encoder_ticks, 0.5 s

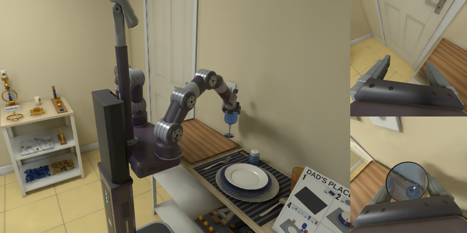R joints -13 36 19 77 89 21 73, 648 28 1053, 59 50 -63, 65 -76 0, 80. L joints 91 -5 82 92 -66 -54 -165, 220 527 945, 73 45 -51, 54 -84 3, 94. Torso joints 735. Base. Camera -438 -1069 1674, 47 78 -40, 86 -52 0
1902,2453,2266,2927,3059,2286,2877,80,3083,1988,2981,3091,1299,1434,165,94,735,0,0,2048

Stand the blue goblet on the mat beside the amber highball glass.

2076,2352,2322,2996,3100,2295,2822,70,3082,1989,2981,3090,1300,1435,165,94,735,0,0,2048
